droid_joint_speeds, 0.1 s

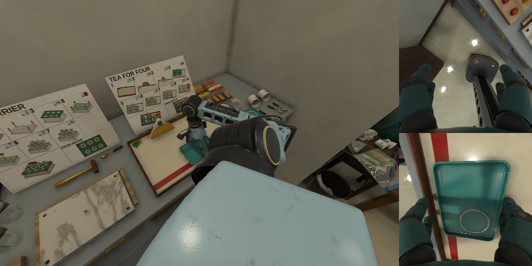R joints -40 48 35 119 62 -102 31, 250 -449 829, -15 8 -98, 86 -48 -17, 112, tips 19 -69 129, 19 70 129, -19 70 129, -19 -69 129. L joints 58 88 -44 130 -82 101 -35, 347 330 1031, 0 0 -100, 22 -98 0, 112, tips 19 66 131, 19 -66 131, -19 -66 131, -19 66 131. Torso joints 701. Base. Head -67 49. Camera 84 -73 1399, 26 -60 -75, -92 -40 0

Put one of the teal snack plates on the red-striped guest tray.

[-0.11, -0.09, 0.08, 0.12, -0.02, -0.02, 0.00, 0.00, 0.000, 0.000, 0.000, 0.000, 0.000, 0.000, 0.000, 0.000, 0.000, 0.000, 0.000, 0.000, 0.00, -0.02, 0.00, -0.01, -0.01, 0.01, 0.01, 0.00, 0.000, 0.000, 0.000, 0.000, 0.000, 0.000, 0.000, 0.000, 0.000, 0.000, 0.000, 0.000, 0.001, 0.000, 0.000, 0.00, 0.00, 0.00]
